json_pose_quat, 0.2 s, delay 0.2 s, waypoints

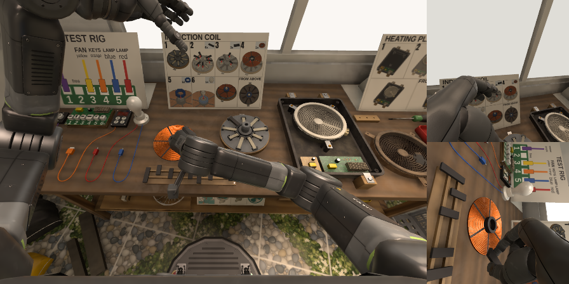R 411 70 90, 41 -29 -87, 58 82 0, 3, tips 15 34 125, 16 60 126, 7 44 66, -10 42 59, -22 41 53. L 492 61 421, 9 -73 -68, -99 1 -14, 96, tips 15 12 123, 21 -106 124, 4 -106 125, -13 -107 122, -28 -104 102. Base. Head 0 52. Camera 83 1 585, 59 0 -81, 0 -100 0
{"right": {"position": [0.411, 0.070, 0.090], "rotation": [0.248, 0.292, 0.921, -0.078], "gripper": 0.003, "thumb": [0.015, 0.034, 0.125], "index": [0.016, 0.060, 0.126], "middle": [0.007, 0.044, 0.066], "ring": [-0.010, 0.042, 0.059], "little": [-0.022, 0.041, 0.053]}, "left": {"position": [0.492, 0.061, 0.421], "rotation": [0.236, 0.625, -0.669, 0.326], "gripper": 0.096, "thumb": [0.015, 0.012, 0.123], "index": [0.021, -0.106, 0.124], "middle": [0.004, -0.106, 0.125], "ring": [-0.013, -0.107, 0.122], "little": [-0.028, -0.104, 0.102]}, "base": [0.000, 0.000, 0.000], "head": [0.000, 0.907]}

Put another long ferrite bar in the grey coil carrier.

{"right": {"position": [0.460, 0.029, 0.092], "rotation": [0.235, 0.439, 0.859, -0.119], "gripper": 0.000, "thumb": [0.015, 0.041, 0.123], "index": [0.016, 0.055, 0.125], "middle": [0.007, 0.044, 0.067], "ring": [-0.010, 0.042, 0.060], "little": [-0.021, 0.040, 0.055]}, "left": {"position": [0.491, 0.061, 0.422], "rotation": [0.235, 0.625, -0.669, 0.325]}}
